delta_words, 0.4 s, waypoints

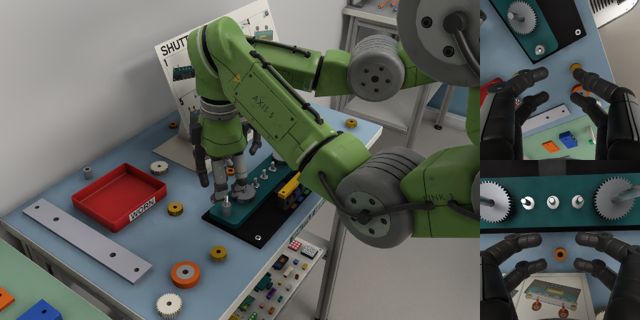R 10 601 814, 21 97 -14, -57 1 -82, 37, tips 18 -28 131, 18 25 131, -18 25 130, -18 -25 130. L -26 516 623, -1 100 0, 43 0 -90, 30, tips 18 23 146, 18 -23 147, -18 -23 146, -18 22 146. Base. Camera 1530, 1 59 80, 100 -2 0

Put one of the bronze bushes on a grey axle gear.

R down 8 tipaway 0 close 4t500503500i500499500m500500500r500500500 L right 1 ccw 1 open 1t500500500i500500500m500500500r500500500 B500500500
